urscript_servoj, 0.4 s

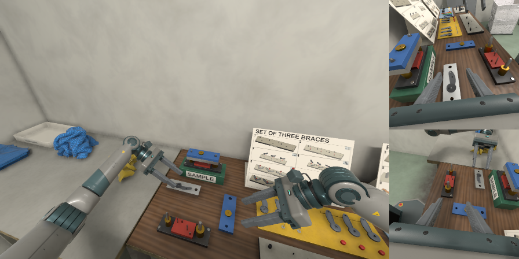R joints 32 61 -30 139 -93 67 -13, 443 -169 164, 20 69 -70, 96 -28 0, 67. L joints 51 23 -36 70 -82 94 -74, 655 82 87, -24 -79 -56, -96 28 1, 69. Torso joints 688. Base. Camera 147 -2 639, 87 0 -50, 0 -100 0
servoj([0.5504, 1.0718, -0.5165, 2.4257, -1.6201, 1.1622, -0.2226]) # right
rq_move(122) # right
servoj([0.8868, 0.4092, -0.6201, 1.2264, -1.4275, 1.6373, -1.2918]) # left
rq_move(117) # left
set_torso([0.688])
set_base([0.000, 0.000, 0.0000])

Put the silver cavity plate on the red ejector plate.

servoj([0.0953, 1.4601, -0.2172, 2.3068, -1.1050, 0.7890, -0.8075]) # right
servoj([0.9009, 0.3625, -0.6439, 1.1284, -1.4589, 1.6134, -1.3603]) # left
